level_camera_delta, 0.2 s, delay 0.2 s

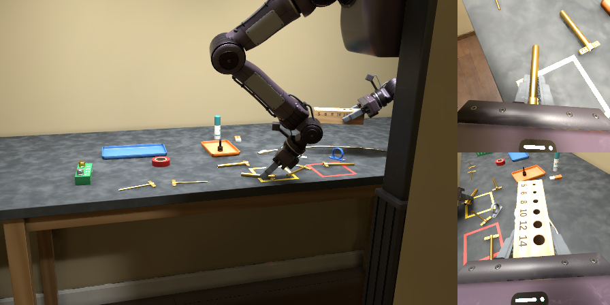R 437 401 1705, -84 53 6, 7 0 100, 50. L 125 527 1424, -64 75 17, 25 0 97, 13. Base. Camera 543, 1 31 95, 100 -2 0

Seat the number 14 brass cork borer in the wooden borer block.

R500499500500500500490 L493476502501500498487 B500500500
